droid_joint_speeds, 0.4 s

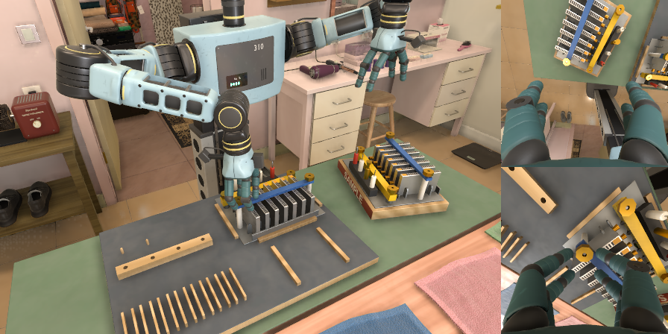R joints 118 56 -122 116 -81 71 101, 442 -214 115, 6 5 -100, -68 73 0, 31, tips 19 -23 131, 19 24 131, -19 23 131, -19 -23 131. L joints 116 60 -88 110 -69 108 -36, 407 246 292, 0 0 -100, 0 -100 0, 112, tips 19 66 131, 19 -66 131, -19 -66 131, -19 66 131. Torso joints 728. Base. Camera 964 -510 607, -71 43 -56, 53 85 -3

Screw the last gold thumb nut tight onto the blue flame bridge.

[-0.10, 0.03, 0.11, -0.01, 0.13, 0.13, -2.20, 0.73, 0.000, 0.000, 0.000, 0.000, 0.000, 0.000, 0.000, 0.000, 0.000, 0.000, 0.000, 0.000, 0.00, 0.00, 0.00, 0.00, 0.00, 0.00, 0.00, 0.00, 0.000, 0.000, 0.000, 0.000, 0.000, 0.000, 0.000, 0.000, 0.000, 0.000, 0.000, 0.000, 0.000, 0.000, 0.000, 0.000]
